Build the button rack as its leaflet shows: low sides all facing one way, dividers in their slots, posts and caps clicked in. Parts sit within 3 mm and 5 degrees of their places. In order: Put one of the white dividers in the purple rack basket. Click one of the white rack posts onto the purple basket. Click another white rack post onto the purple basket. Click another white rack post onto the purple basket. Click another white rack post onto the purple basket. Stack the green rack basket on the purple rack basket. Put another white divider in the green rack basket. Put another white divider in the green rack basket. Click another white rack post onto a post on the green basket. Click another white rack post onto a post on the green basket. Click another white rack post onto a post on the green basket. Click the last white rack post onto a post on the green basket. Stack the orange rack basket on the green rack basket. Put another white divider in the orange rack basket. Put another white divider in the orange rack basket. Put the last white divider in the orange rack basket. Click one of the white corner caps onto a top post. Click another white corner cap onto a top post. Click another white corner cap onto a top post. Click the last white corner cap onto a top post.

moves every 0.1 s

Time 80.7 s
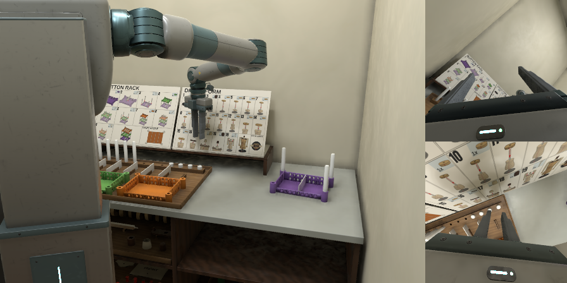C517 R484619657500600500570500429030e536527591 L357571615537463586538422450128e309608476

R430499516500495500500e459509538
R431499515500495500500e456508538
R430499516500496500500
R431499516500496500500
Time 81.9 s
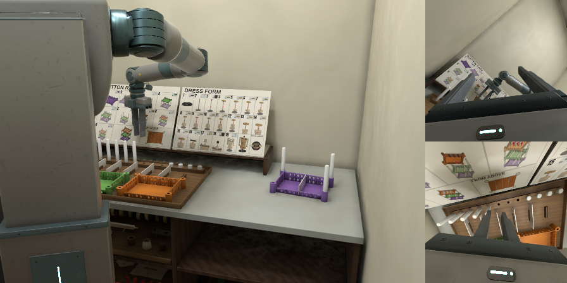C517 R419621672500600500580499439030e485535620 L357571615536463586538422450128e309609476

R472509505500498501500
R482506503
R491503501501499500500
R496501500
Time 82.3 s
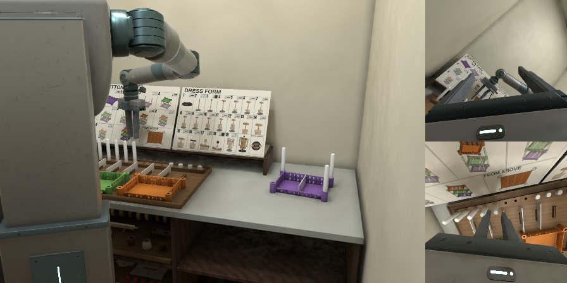C517 R413624674500600500581500441030e478537621 L357571615537463586538422450128e309609476

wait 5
R501499499
hold
R501499499
hold
hold
R501505499
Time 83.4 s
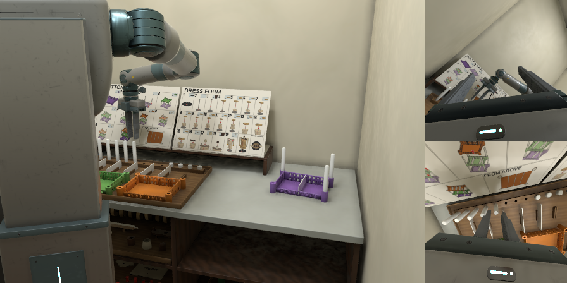C517 R413624674500600500581500441030e477537621 L357571615537463586538422450128e309609476

R501512499
R501524498
R500533499
R500536499
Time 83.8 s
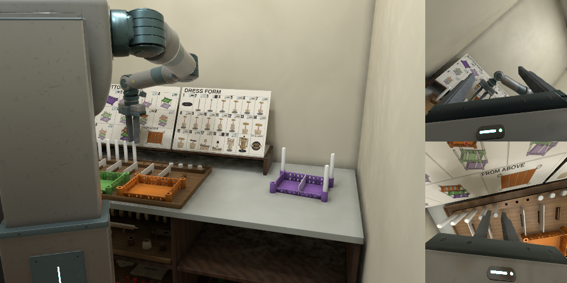C517 R413631674500600500581500441030e476540620 L357571615537463586538422450128e309609476

R500533499
R500522499
R500513499
R500505499
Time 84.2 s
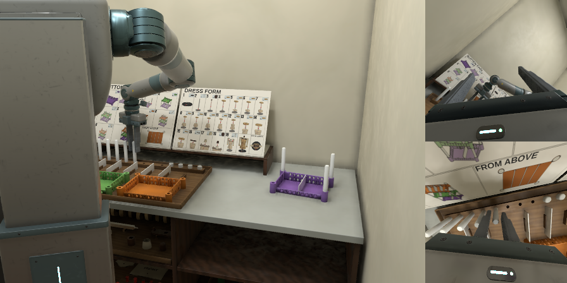C517 R413640674500600500581500441030e473545619 L357571615537463586538422450128e309609476

hold
hold
R500499499500500500470
hold
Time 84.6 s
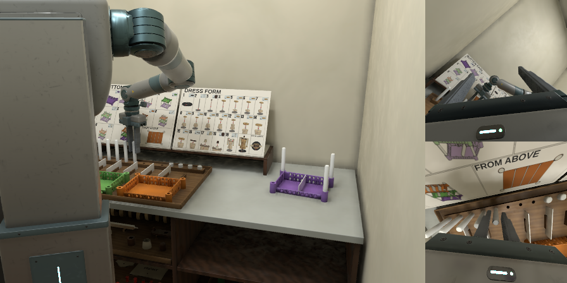C517 R413641674500600500581500441022e473546619 L357571615537463586538422450128e309609476

hold
hold
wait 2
R500491499
R500482499
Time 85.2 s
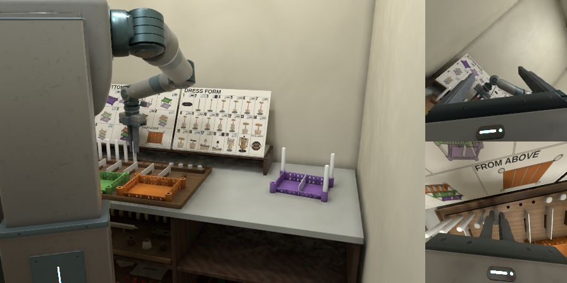C517 R413640674500600500581500441015e473545619 L357571615537463586538422450128e309609476

R501468499
R504460497
R517460490
R532465483
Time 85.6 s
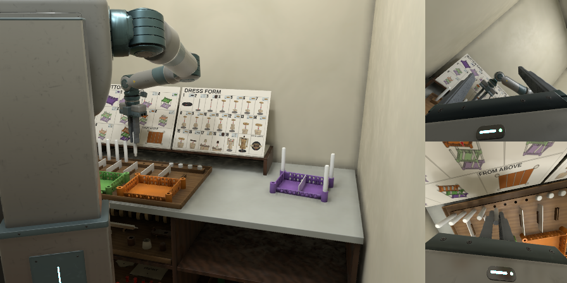C517 R416628672500600501581500441015e478540620 L357571615537463585538422450128e309609476

R548478475
R557488471
R561496468
R562499468
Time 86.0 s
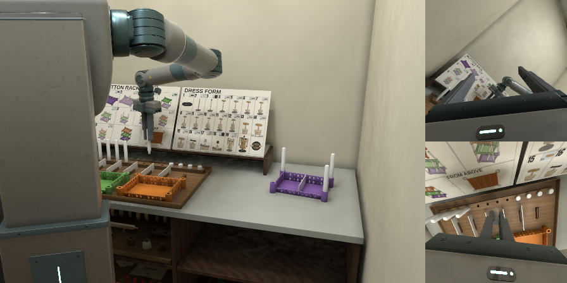C517 R434623664500600501581501441015e498536615 L357571615537463585538422450128e309609476

R562499467
R562499467
R562499467
R562499468
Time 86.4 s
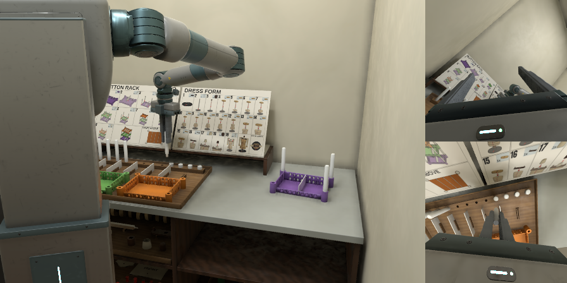C517 R455623653500600500581500441015e518533605 L357571615537463585538422450128e309609476

R562499468
R561498468e546483462
R561498468
R561498468
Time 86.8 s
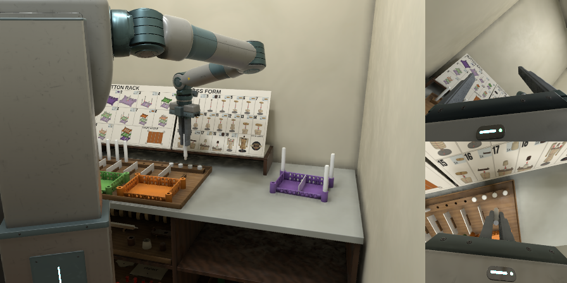C517 R476623643500600500581500441015e534528592 L357571615537463585538422450128e309609476

R561498468
R561498468
R561498468
R561499467
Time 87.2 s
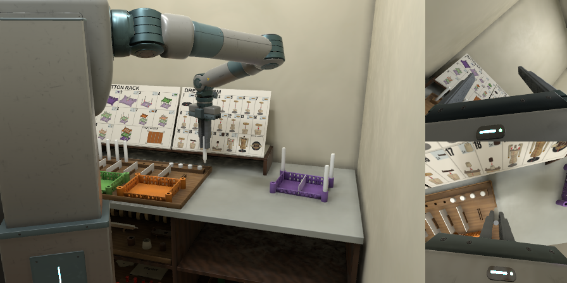C517 R497623633500600500581500441015e547523577 L357571615537463585538422450128e309609476

R561498468
R561498468
R562498468
R561498468
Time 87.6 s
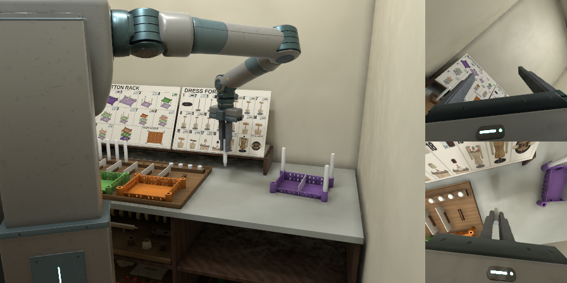C517 R517623623500600500581500441015e556516561 L357571615537463586538422450128e309609476

R561498468
R561498468
R561498468
R561499468
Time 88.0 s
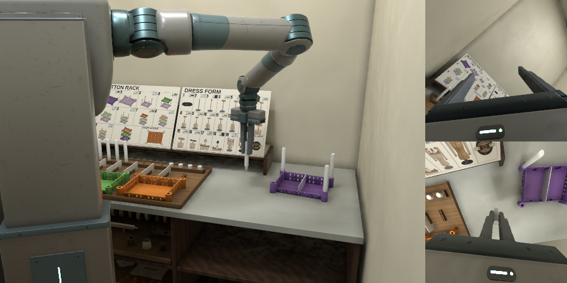C517 R536623614500600500581500441015e561509548 L357571615537463586538422450128e309609476

R557501470
R552504473
R543507477
R535509482
